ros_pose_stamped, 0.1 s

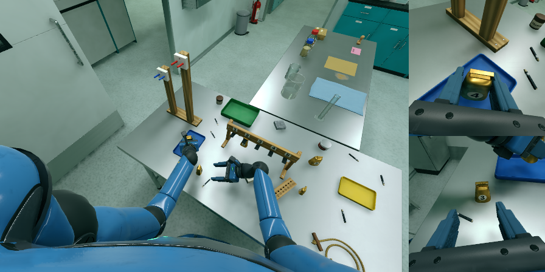R 467 43 76, 1 84 -54, 100 3 7, 64. L 635 228 68, 80 28 -53, 34 -94 1, 45. Base. Camera 101 16 900, 56 13 -82, 22 -98 0
right_pose: {position: {x: 0.4665, y: 0.0426, z: 0.0759}, orientation: {x: -0.602, y: -0.641, z: -0.353, w: 0.321}}
right_gripper: {position: 0.0640}
left_pose: {position: {x: 0.6353, y: 0.2281, z: 0.0676}, orientation: {x: -0.862, y: -0.150, z: -0.478, w: 0.079}}
left_gripper: {position: 0.0451}
base: {forward: 0.0000, left: 0.0000, turn_left: 0.000}

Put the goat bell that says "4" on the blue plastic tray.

right_pose: {position: {x: 0.4741, y: 0.0603, z: 0.0691}, orientation: {x: -0.625, y: -0.591, z: -0.377, w: 0.344}}
left_pose: {position: {x: 0.6387, y: 0.2288, z: 0.0569}, orientation: {x: -0.862, y: -0.150, z: -0.477, w: 0.079}}
left_gripper: {position: 0.0350}
base: {forward: 0.0001, left: 0.0000, turn_left: 0.000}
